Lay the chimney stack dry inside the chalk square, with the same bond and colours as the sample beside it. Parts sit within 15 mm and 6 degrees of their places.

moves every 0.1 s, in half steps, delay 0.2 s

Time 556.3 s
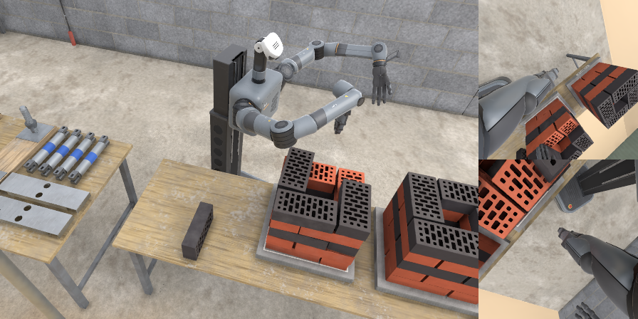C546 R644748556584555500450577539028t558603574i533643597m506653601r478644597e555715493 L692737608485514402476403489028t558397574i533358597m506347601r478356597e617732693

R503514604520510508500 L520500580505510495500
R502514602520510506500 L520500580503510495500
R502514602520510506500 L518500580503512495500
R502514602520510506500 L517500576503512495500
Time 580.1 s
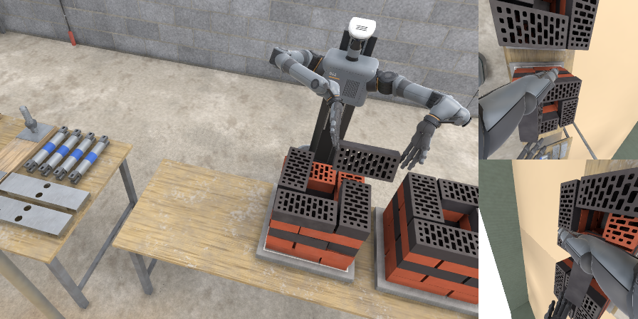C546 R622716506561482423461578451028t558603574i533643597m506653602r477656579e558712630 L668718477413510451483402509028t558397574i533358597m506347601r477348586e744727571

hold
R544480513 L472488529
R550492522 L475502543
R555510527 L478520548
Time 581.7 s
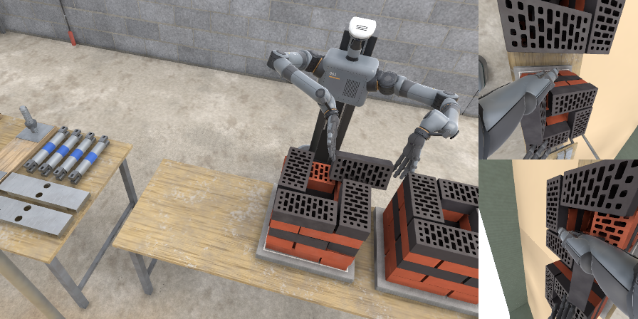C546 R623738511561482423460577451028t558603574i533643597m506653602r477653585e555716630 L672742486413511451482402510028t558397574i533358597m506347601r477350589e758733581

R540494516r504468531 L476496522
R545494525r504468530 L476496530r504531525
R549494534r504467530 L476496538r504531525
R553494544 L473498545
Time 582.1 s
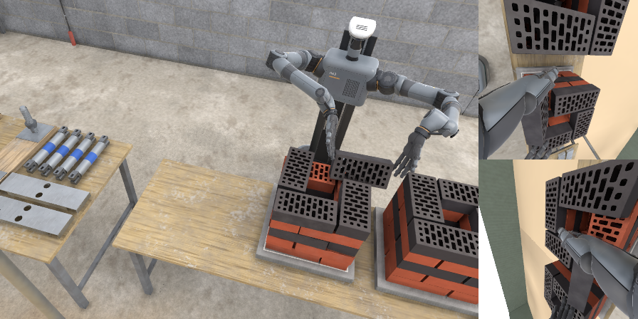C546 R624739515561482423459576450028t558603574i533643597m506653602r477651588e553717632 L673743490414512451482402509028t558397574i533358597m506347601r478354594e760732584

R556496547 L472500549506494525500
R554502549 L471504552506492527500r504529524
R554506549e484540503 L471506552
R553510545e487542499 L472512547
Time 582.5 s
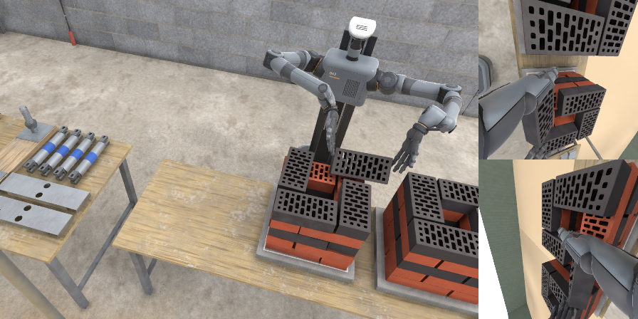C546 R626741524561483422458577451028t558603574i533643597m506653602r477651588e550720636 L675745498414512451481402509028t558397574i533358597m506347601r478353593e765727592

R550512540 L470516541r504530525
R545510529r504467530 L470516531r504531526
R545504519 L468510523r504531526
R543496507r504467530 L466502514r504531526
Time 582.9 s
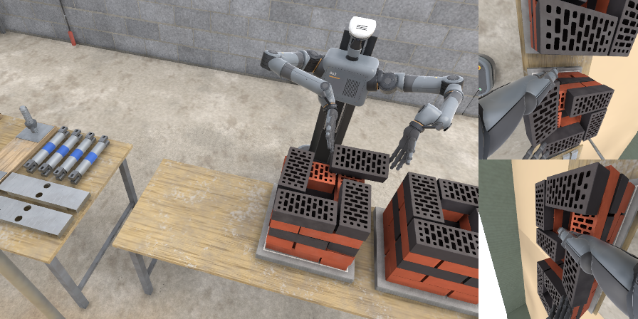C546 R628746533561483422459577451028t558603574i533643597m506653602r477652587e547722639 L676750506414512451481402509028t558397574i533358597m506347601r478352592e768721600

Lr504531526
Rr504467531
hold
L464490502
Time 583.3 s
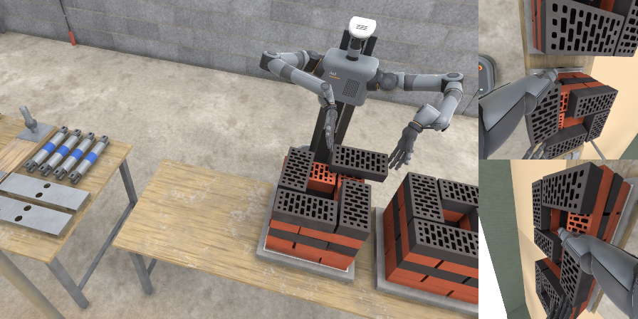C546 R629747534560484422459577452028t558603574i533643597m506653602r477652585e547723639 L677751507414512451481402508028t558397574i533358597m506347601r478352592e768720601

R536486488 L464492494
R534490476 L461494482506494527500r504531526
R531494462490490474500 L456496469r504531526
R526496451490492474500 L454500457504494526500r504531526
R522500442e516540464 L452504449502496526500r504534528
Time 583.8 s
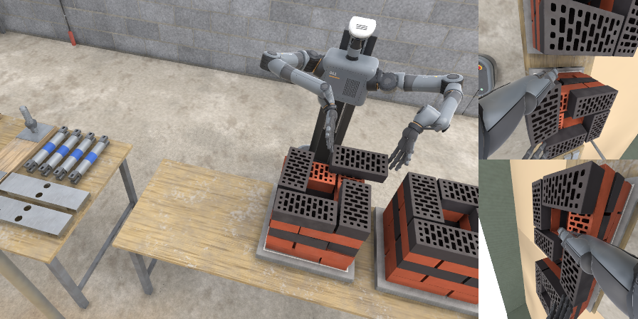C546 R628748532560484422459578452028t558603574i533643597m506653602r477652585e548723637 L676752505414513451481402507028t558397574i533358597m506347601r478352591e767725597

R521504438 L451508445
R519508447488490476500r504467531 L454512451500496527500
R519508465r504467531 L458508466r504531526
R519500492487492478500r504467531 L468498493499494525500r504532525
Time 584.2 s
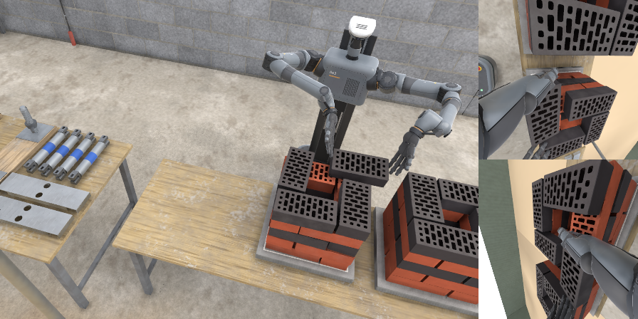C546 R626751522559484421459579454028t558603574i533643597m506653602r477652586e550723633 L674755494413514453481402507028t558397574i533358597m506347601r478353593e763732588

R520496508 L474492510r504532525
R521500503489492480500r504469528 L475498508501494522500
R519504502494492483500r504469527 L478500503502494520500r504530523
R507508503495494487500r504468526 L488504501502496516500
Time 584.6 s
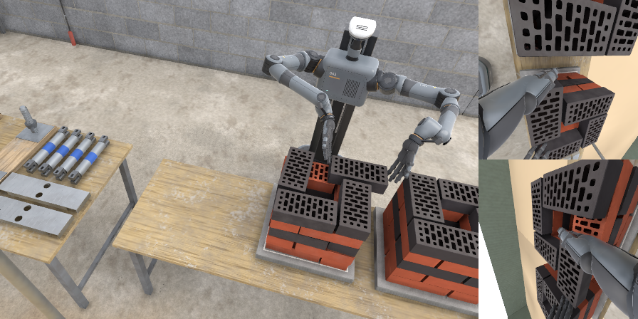C546 R623753521559483421459578452028t558603574i533643597m506653602r478648592e549727634 L673756492412512453481402509028t558397574i533358597m506347601r478355596e763733587

R495510505493496489500r504470523 L502508500500498510500
R484508503494498493500 L514508497497500507500r503523517
R478500503495500497500r503476515e489506515 L518504498495504503500r502517511
R487490505r502483509e494494512 L507502503492512500500r501508505
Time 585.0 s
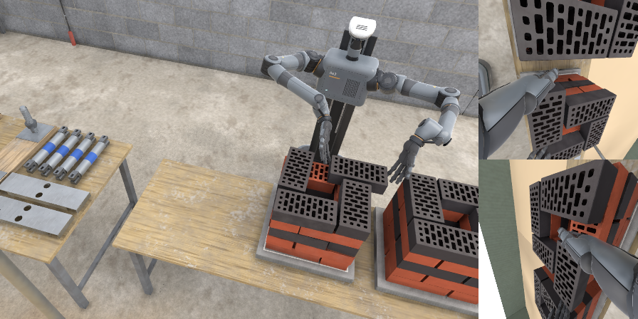C546 R620757522559484421457577453028t558603574i533643597m506653602r479633608e547728636 L676759492412514454479403510028t558397574i533358597m506347601r480368609e764733589

R497482503r501495502e497492507 L493500506488520494500r501501501
R500478500499500496500r501500500e499492504 L486500509486526491500r500496498
R502474500500500498500r500504498 L484500510485528489500r500493496
R500476502r498517489 L482502512485530487500r500492495
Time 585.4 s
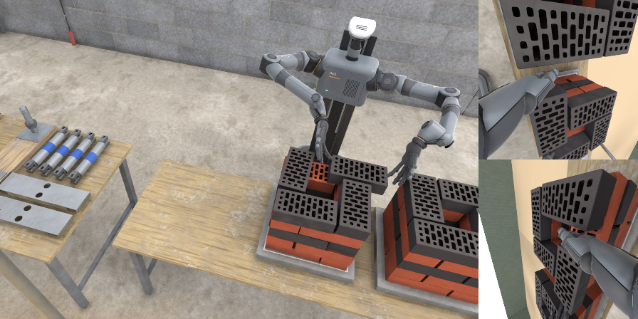C546 R617754523558483421458577452028t558603574i533643597m506653602r481616618e547726638 L676759494407515466477405522028t558397574i533358597m506347601r481378616e764734589

R498474502r498520486 L482500512485530487500r499489492
R498476500r498517488 L485502514485530487500r499486488
R500476500r499510492 L489502513485530487500r499487488
R500476500r499508492 L489504515484530485500r499490490
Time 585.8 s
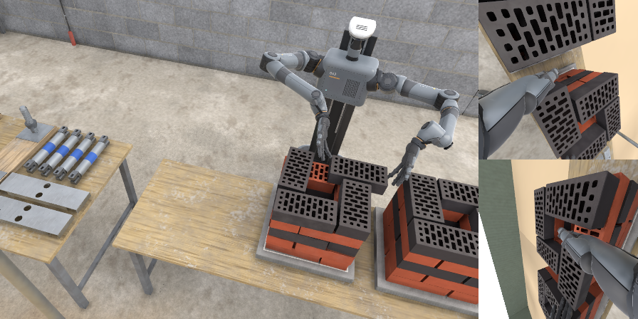C546 R617749523558482421458577452028t558603574i533643597m506653602r479633607e547723638 L673760497404521484474410536029t558397574i533358597m506347601r480369609e763737586

R500476500 L489504515487528487500
R500480500 L489504513490524490500
R500486500 L484502512492518494500r500499499
R500494500 L474500512496510499500
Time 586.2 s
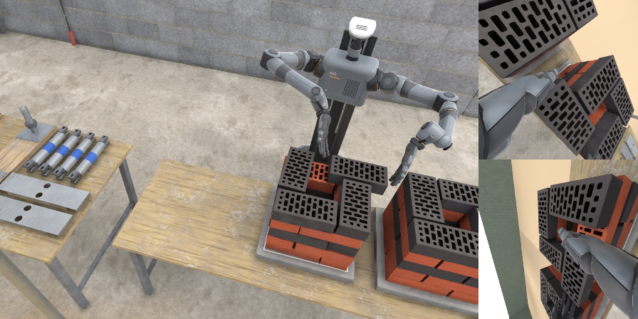C546 R617744523558482421458577452028t558603574i533643597m506653602r478643598e547721639 L670761500405530502476418551028t558397574i533358597m506347601r478357598e761739584

R500496500 L460500515499506504500
L451500517
R498496500 L442498517503502503500e484502483
R494494501 L427500521m500503504
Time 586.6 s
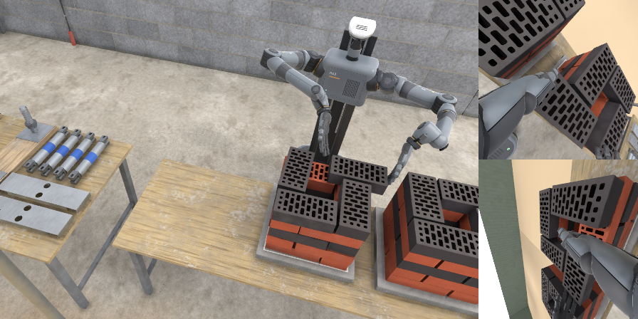C546 R618743522559482421458577452028t558603574i533643597m506653602r478644597e547720639 L664761503405531508478420555031t558397574i534355593m506344598r478353594e760740582

R490494502 L413500526504504507500i500504505m500504505r500504505
R486496501 L406500529i499504506m500507510r501504506
R484496502 L408500529505508511500i499506508m500509512r501507509
R488496503 L442500517504506509500i499506508m500509512r501508510
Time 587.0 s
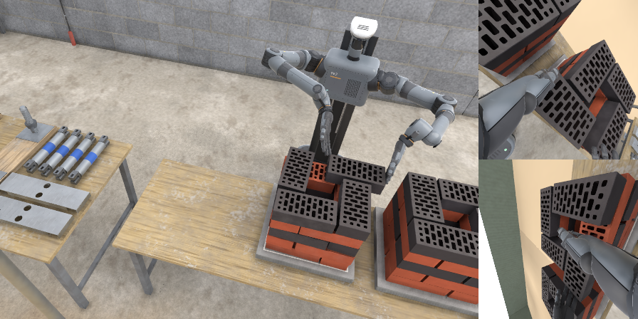C546 R619741522559482421458577452028t558603574i533643597m506653602r478644597e547719639 L653761506406533506476421556035t558397574i534352589m506341593r477349588e755739578

L481502506504504507500i499508510m500509511r501509511
R504498501 L512500497503500503500i499507508m500508509
R506498499 L525500494500500502500i499507508m500507508r501507508
R504500499 L520500496500500502500m500507506r501506507
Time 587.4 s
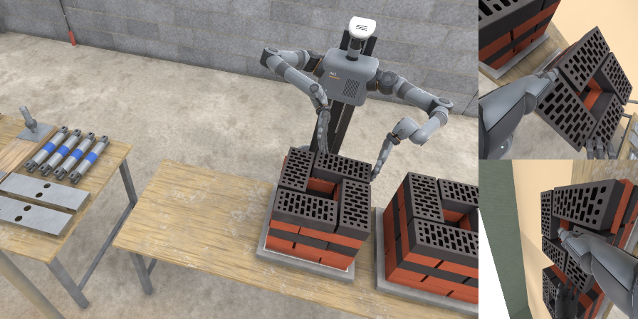C546 R616741523558482421458577452028t558603574i533643597m506653602r478644597e547719640 L647762507406533508476420556029t558397574i533357596m506346600r478355595e753740576

R504500499 L510500498i500498498m500501500r500499500
Li501496495m500496496r500496496
L504500499m500495495
R500498500 L502498500i500498497m500496496r500497497
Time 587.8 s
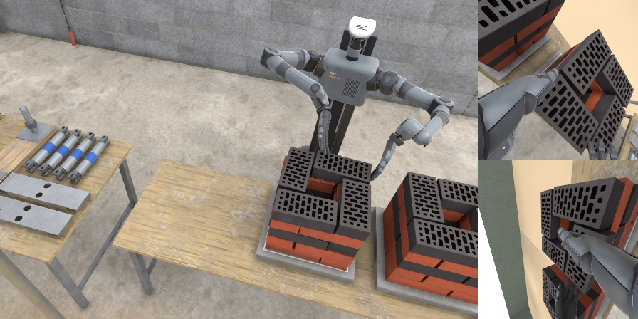C546 R617741522558482421458577452028t558603574i533643597m506653602r478644597e547719639 L650762507406533508477420556025t558397574i533360599m506351605r478358600e754740577

R500494500 L500484500i500499499
R498490500 L498468500
R497484503e503484505 L496450501r500498498
R498480502 L497434503r500500499
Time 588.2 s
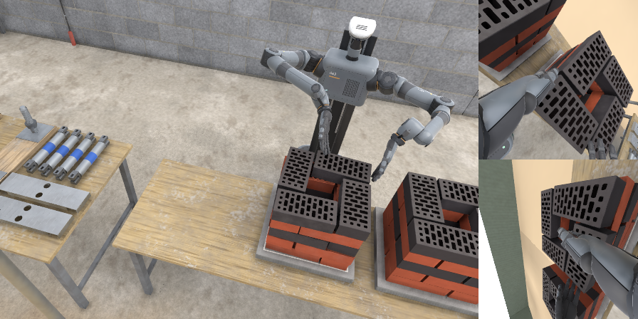C546 R618740522558482421458577452028t558603574i533643597m506653602r478644597e548719639 L651758506406533507477420555028t558397574i533357596m506347601r478355597e754739577

R501476504 L499424506
R502476510 L502422510r500499499
R505474523 L505428523r500499498
R507472541 L507436539r500498497
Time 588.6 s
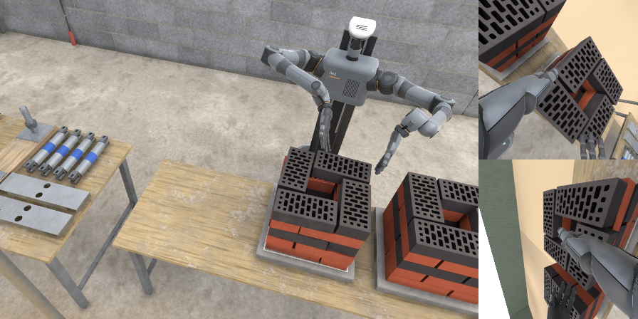C546 R617736523558482421458577452028t558603574i533643597m506653602r478644597e548715641 L651745507406533507477420555028t558397574i533358596m506347601r478357599e752735576

R512470563 L512448561r500499498
R517470578e486478548 L517458578r500500499
R520470590e488476556 L521464592r500500501
R523470595e488480558 L521468596
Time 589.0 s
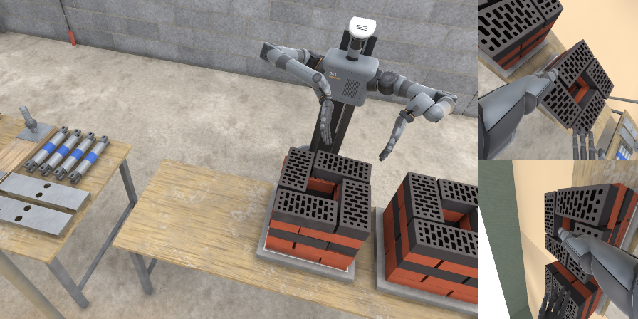C546 R620729536558482421458577452028t558603574i533643597m506653602r478644597e545712649 L653731520406533507476420555028t558397574i533358596m506347601r478355596e757729582

R524470597e491482559 L522470598
R521472596e493482561 L521472596
R520474588 L520474590
R519476578 L518476580
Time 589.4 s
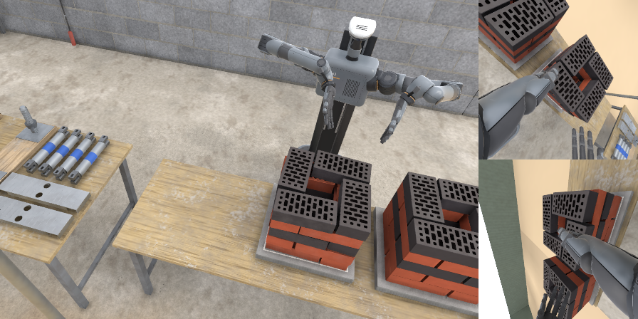C546 R624723554558482421458577452028t558603574i533643597m506653602r478644597e543708662 L657725538406533507476420555028t558397574i533358596m506347601r478355597e767719598

R516482560 L514482562e511464575
R510488543 L510486543e507482550
R506494519 L504494520e504492526
R503498503
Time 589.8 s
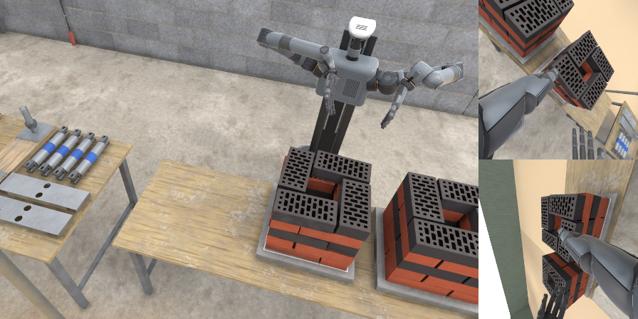C546 R628718571558482421458577452028t558603574i533643597m506653602r478644597e543706671 L661720555406533507476420555028t558397574i533358596m506347601r478356598e770711616

R500500498
hold
hold
hold
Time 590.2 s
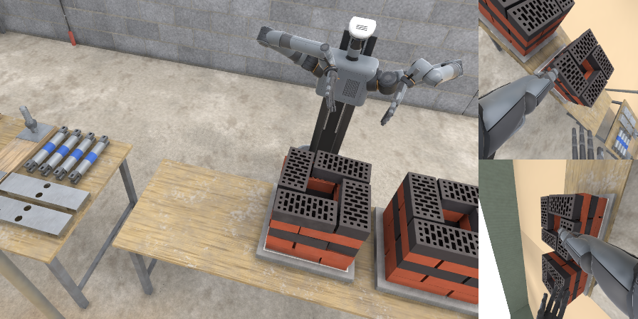C546 R628718571558482421458577452028t558603574i533643597m506653602r478644597e543706672 L661720555406533507477420555028t558397574i533358596m506347601r478356598e770710616

hold
R500500500
hold
R498500502
hold
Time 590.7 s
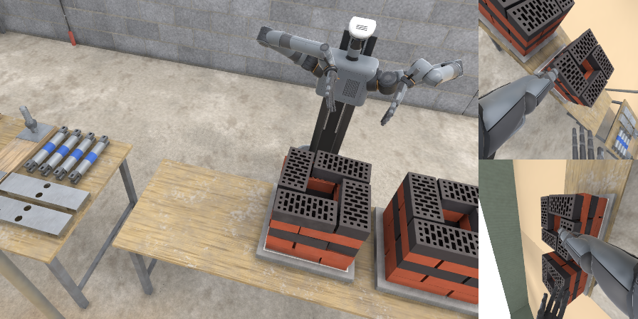C546 R628718571558482421458577452028t558603574i533643597m506653602r478644597e543706672 L661720555406533507477420555028t558397574i533358596m506347601r478356598e770710616

hold
hold
hold
hold
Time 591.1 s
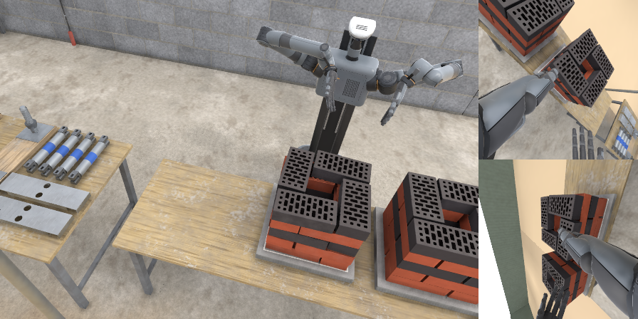C546 R628718571558482421458577452028t558603574i533643597m506653602r478644597e543706672 L661720555406533507477420555028t558397574i533358596m506347601r478356598e770710616

hold
hold
hold
hold
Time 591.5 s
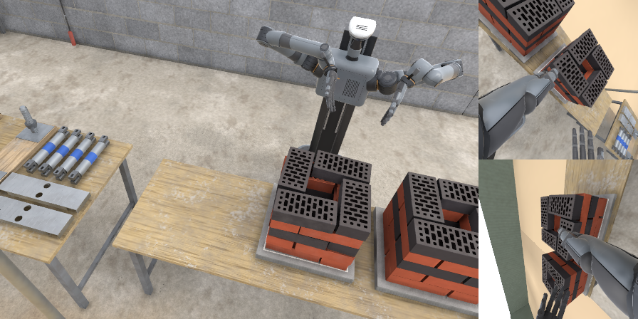C546 R628718571558482421458577452028t558603574i533643597m506653602r478644597e543706672 L661720555406533507477420555028t558397574i533358596m506347601r478356598e770710616

hold
hold
hold
hold
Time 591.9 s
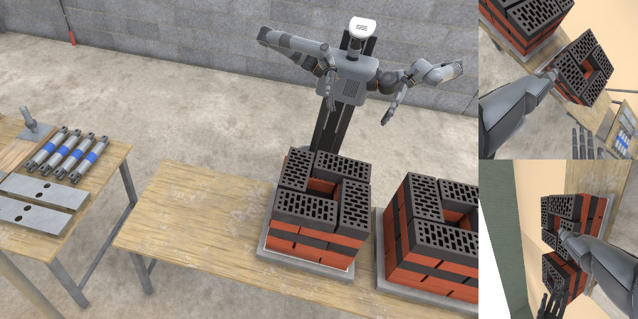C546 R628718571558482421458577452028t558603574i533643597m506653602r478644597e543706672 L661720555406533507477420555028t558397574i533358596m506347601r478356598e770710616

done
